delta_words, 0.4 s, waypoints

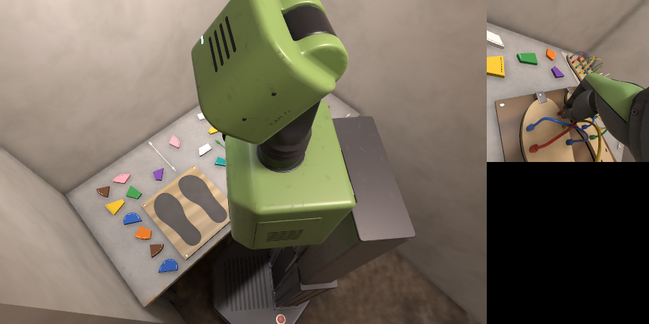R 62 1047 754, 15 99 3, 15 -6 99, 0, tips 15 40 125, 16 55 126, 7 44 67, -10 42 59. Base. Camera 1105, 1 87 49, 100 -1 0

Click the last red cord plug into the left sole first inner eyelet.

R left 3 down 6 away 1 cw 1t500510497i502489497m500500500r500500500 B500500500
